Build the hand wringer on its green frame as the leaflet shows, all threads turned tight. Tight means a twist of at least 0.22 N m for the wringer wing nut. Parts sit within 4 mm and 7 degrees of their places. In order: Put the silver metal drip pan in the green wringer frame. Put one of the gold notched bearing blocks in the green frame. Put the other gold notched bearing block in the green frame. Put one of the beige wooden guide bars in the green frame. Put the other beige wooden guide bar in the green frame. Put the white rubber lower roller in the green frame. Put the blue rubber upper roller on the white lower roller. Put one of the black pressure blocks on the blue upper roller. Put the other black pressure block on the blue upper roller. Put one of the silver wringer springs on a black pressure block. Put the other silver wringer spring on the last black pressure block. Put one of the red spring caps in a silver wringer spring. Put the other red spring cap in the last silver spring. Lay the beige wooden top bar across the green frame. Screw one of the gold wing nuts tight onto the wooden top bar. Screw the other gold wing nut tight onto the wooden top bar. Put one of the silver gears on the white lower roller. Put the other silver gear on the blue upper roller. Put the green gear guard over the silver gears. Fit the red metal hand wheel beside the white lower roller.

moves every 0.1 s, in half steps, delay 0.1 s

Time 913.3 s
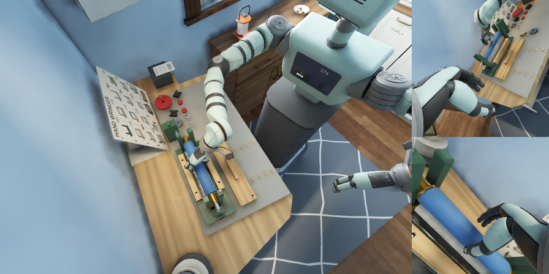C563 R482682312500600501411500454052t513507605i518571605m503571605e504641398 L589640280500600500600500504041t513488605i518434606m503435605e682612297

R500454560499482498500
R498458584500474500500t500504500i500496500m500496500
R497460596500472500500
R498460598500470500500t500504500
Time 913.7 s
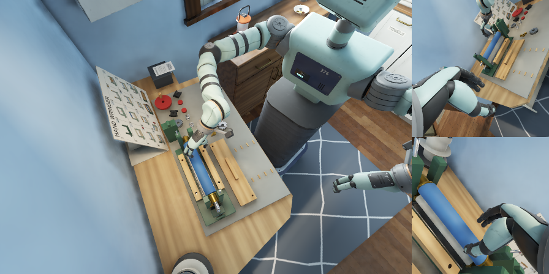C563 R481671325499600500419499441049t513508605i518569605m503570605e496637412 L589640280500600500600500504041t513488605i518434606m503435605e682612297

R498460598502470499500t500508499i500495499m500497499
R497462599503470498500t500501500i500499500m500499500
R496462597502470499500
R488472597502468499500m500501500
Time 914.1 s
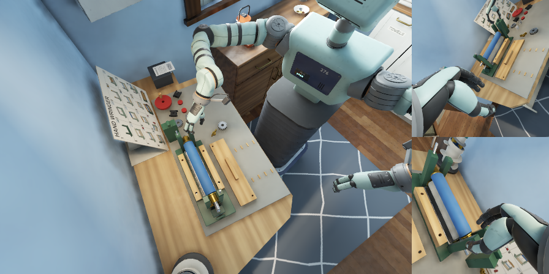C563 R481662347499600500434499424040t513513604i518566605m503566605e489634435 L589640280500600500600500504041t513488605i518434606m503435605e682612297

R478488598502466499500i500501500
R464512590501468497500
R452540573501472497500
R444560564502474499500
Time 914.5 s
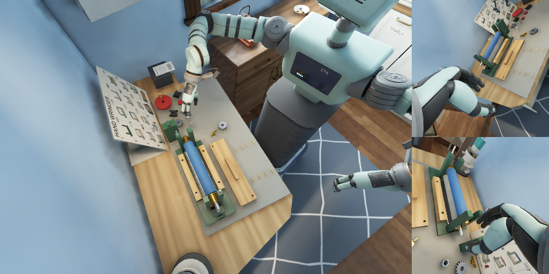C563 R474662366500600499455499411043t513511605i518567605m503567605e490633458 L589640280500600500600500504041t513488605i518434606m503435605e682612297

R444568560502474499500
R445568557500476500500
R444570555501476502500
R446570554501476502500
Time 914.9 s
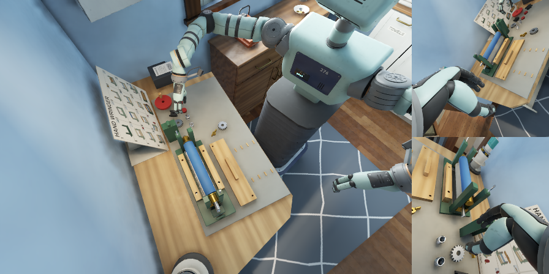C563 R461676379500600500473500404043t513511605i518567605m503567605e493639469 L589640280500600500600500504041t513488605i518434606m503435605e682612297

R446570554501476502500
R447572553501476502500
R450574549501478502500
R460570539501482502500
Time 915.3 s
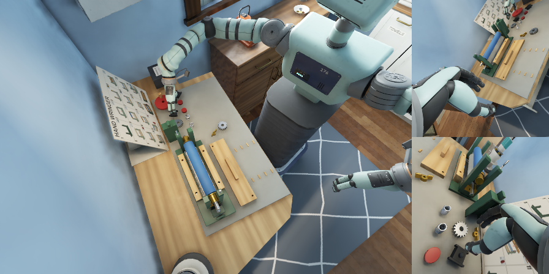C563 R449692390500600500491500400043t513511605i518567605m503567605e494648471 L589640280500600500600500504041t513488605i518434606m503435605e682612297

R475562526501488502500
R489544513501494502500
R499520505
hold
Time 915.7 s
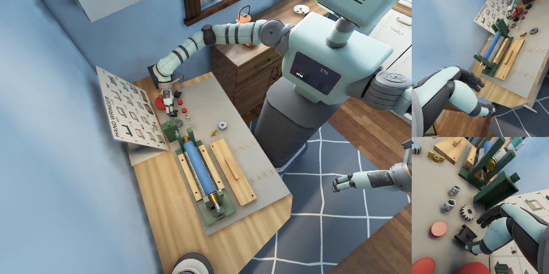C563 R444704395500600500499500400043t513511605i518567605m503567605e494655468 L589640280500600500600500504041t513488605i518434606m503435605e682612297

hold
hold
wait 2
R501502497
hold
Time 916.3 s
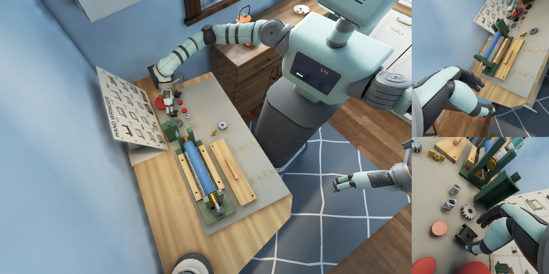C563 R444704395499600500499500400043t513511605i518567605m503567605e494656468 L589640280500600500600500504041t513488605i518434606m503435605e682612297

R502500499
hold
hold
R501520502
R502540503
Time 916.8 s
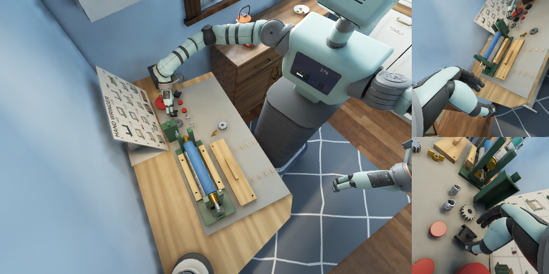C563 R444704395499600500499500400043t513511605i518567605m503567605e494656468 L589640280500600500600500504041t513488605i518434606m503435605e682612297

R504538502500498500500
R503528501
R503516501
hold
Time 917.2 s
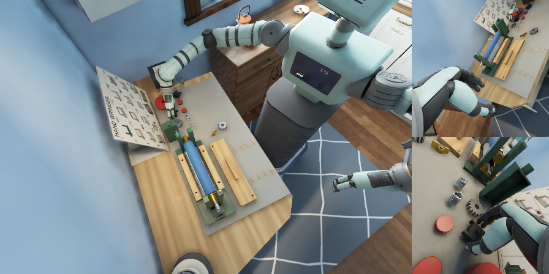C563 R444711395500600500500500400043t513511605i518567605m503567605e495660467 L589640280500600500600500504041t513488605i518434606m503435605e682612297

R501500502
Rt500503500i500497500m500498500
Rt500505500i500495500m500495500
Rt500505500
Rt500505500i500495500m500495500
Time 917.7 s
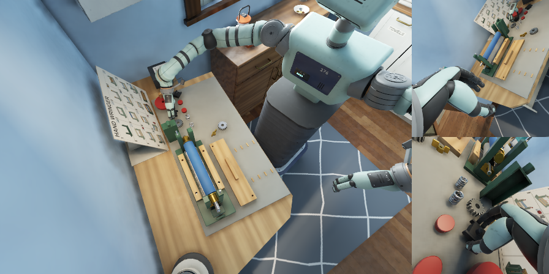C563 R444711395500600500500500400037t513514605i518564605m503565605e495660467 L589640280500600500600500504041t513488605i518434606m503435605e682612297

Rt500505500i500495500m500495500
Ri500495500
Rt500499500i499500500m500498500
Rt501511497i500494498m500498499
Rt502522493i499487496m500494498
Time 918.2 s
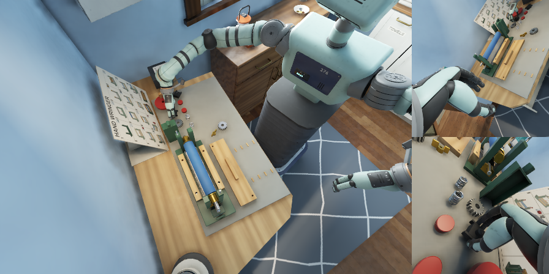C563 R444711395499600500500500400031t513517605i518560606m503560605e495660467 L589640280500600500600500504041t513488605i518434606m503435605e682612297

Rt503531489i500481494m500491497
R503500501t502528490
R503494501t502528490i499480494m501490497
R501484502e496480500
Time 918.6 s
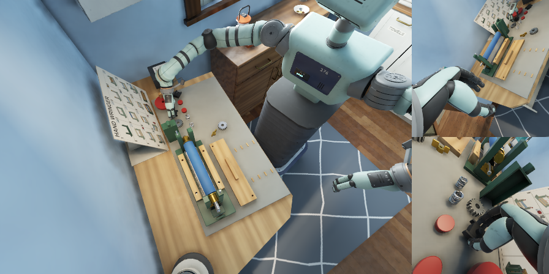C563 R444711395500600500500500400028t513520604i518560605m503560605e495660467 L589640280500600500600500504041t513488605i518434606m503435605e682612297

R501472502i499481494
R503462501
R503460501
R503462501
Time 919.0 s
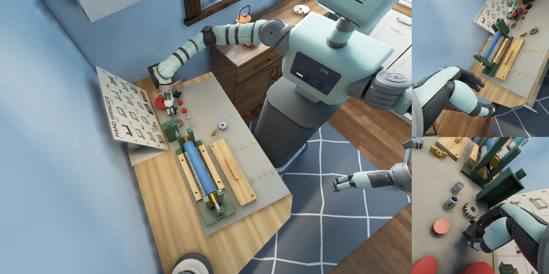C563 R444705395499600500500500400028t512520604i518559605m504560605e494656468 L589640280500600500600500504041t513488605i518434606m503435605e682612297

R501476502
hold
hold
hold
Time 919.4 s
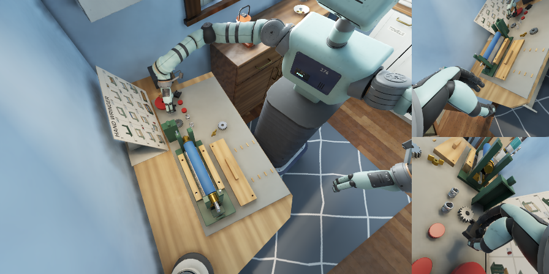C563 R444700395499600500500500400028t512520604i518559605m504560605e494653469 L589640280500600500600500504041t513488605i518434606m503435605e682612297

R508470486500498500500
R515436470500494500500t504528490m499489496
R519418464500492500500
R521412460499490498500
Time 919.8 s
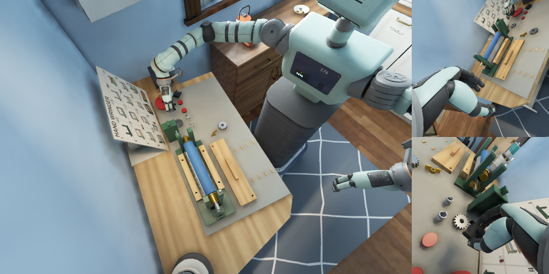C563 R446691391500600500503500400028t512519604i518559605m504560605e493651467 L589640280500600500600500504041t513488605i518434606m503435605e682612297

R521408460500490500500
R520408459498490501500
R520408459498490501500
R522410458500490500500
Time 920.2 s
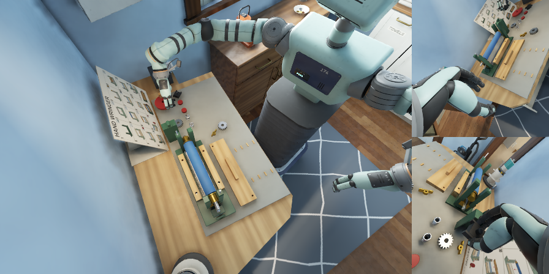C563 R450670381499600500510500401028t513519604i518559605m503560605e491643461 L589640280500600500600500504041t513488605i518434606m503435605e682612297

R523410455499490498500
R524418449499490498500
R532452435500486500500
R539488420498482501500
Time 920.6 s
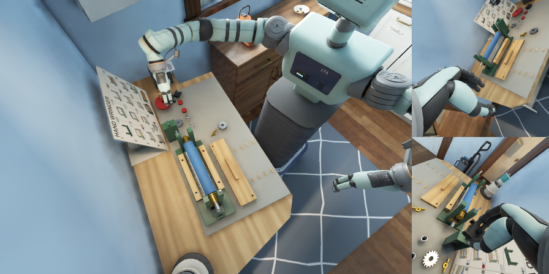C563 R455651370500600499519499402028t513519604i518559605m503560605e489635449 L589640280500600500600500504041t513488605i518434606m503435605e682612297

R542510412498480501500
R542522412498480501500
R537534424498482501500
R530546439498486501500
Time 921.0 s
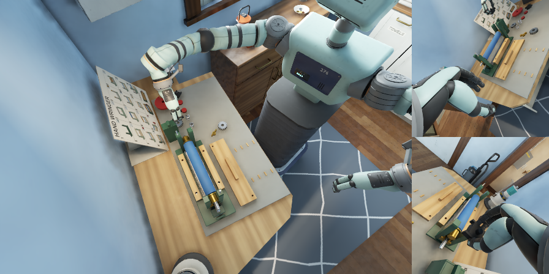C563 R464654350500600499534499406028t513519604i518559605m503560605e490635432 L589640280500600500600500504041t513488605i518434606m503435605e682612297

R518556467498492501500e505514472
R508556491e501518495
R503536501
R500512504
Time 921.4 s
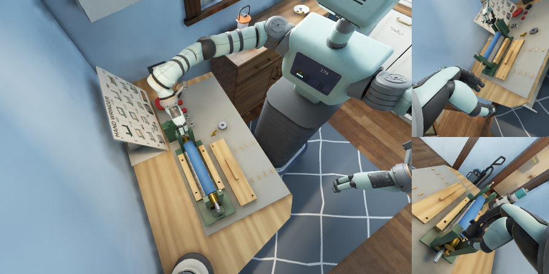C563 R467665343500600499538499408028t513519604i518559605m503560605e491640426 L589640280500600500600500504041t513488605i518434606m503435605e682612297

hold
hold
hold
hold
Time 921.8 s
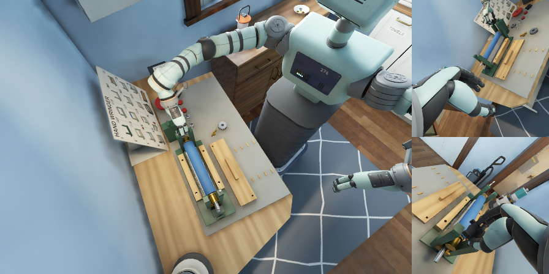C563 R467666343500600499538499408028t513519604i518559605m503560605e491641426 L589640280500600500600500504041t513488605i518434606m503435605e682612298

hold
R501502506
hold
hold
hold
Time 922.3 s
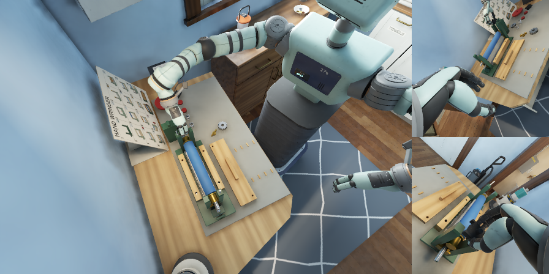C563 R467666344500600498538499408028t513519604i518559605m503560605e491641426 L589640280500600500600500504041t513488605i518434606m503435605e682612297

R501506502500496500500
R501510502502492499500
R501512502502494499500
R501512502500496500500
